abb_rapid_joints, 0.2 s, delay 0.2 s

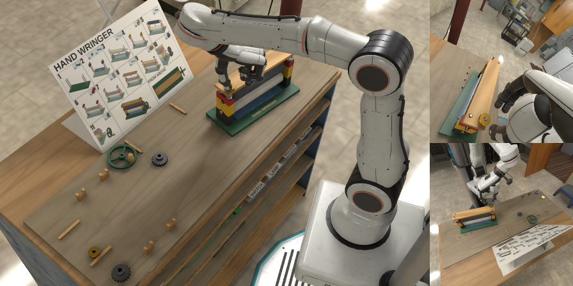R joints 10 7 98 -71 117 83, 472 -202 216, -1 0 -100, -64 -77 0, 37, tips 21 38 177, 33 95 178, 9 96 178, -14 57 94, -30 55 85. Torso joints 410. Camera 212 754 1172, 20 -59 -78, -94 -33 1
MoveAbsJ [10.2,7.2,97.8,-70.5,116.7,83.5], vmax, fine, tool0;
g_MoveTo 36.7;
Set_thumb [21.3,37.6,176.8];
Set_index [33.3,95.0,178.2];
Set_middle [8.9,96.0,178.0];
Set_ring [-13.7,56.7,94.1];
Set_little [-30.2,55.5,84.9];
Set_torso [410.1];

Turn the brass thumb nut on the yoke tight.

MoveAbsJ [9.1,4.8,101.3,-68.5,104.9,79.4], vmax, fine, tool0;
Set_thumb [21.3,38.2,176.4];
Set_little [-29.9,55.5,85.0];
